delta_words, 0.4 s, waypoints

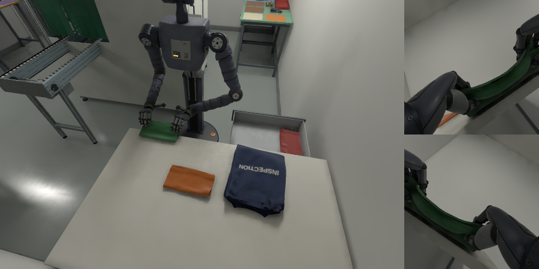R -358 902 873, 3 47 -88, 2 -88 -47, 6, tips 16 32 125, 21 54 127, 5 53 126, -13 46 121, -28 49 109. L -189 903 834, -41 47 -78, 22 88 42, 4, tips 16 -34 125, 22 -54 127, 3 -53 127, -12 -47 121, -28 -49 109. Base. Camera 1767, -1 75 66, 100 1 0

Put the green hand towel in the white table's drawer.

R left 2 up 41 near 14 tipaway 10 ccw 1 close 6t504537483i499477490m500489494r501497499l500500500 L left 1 up 41 near 14 tipaway 9 cw 1 tipright 5 close 4t504463482i497523489m502512493r501503498l500500500 B500500500
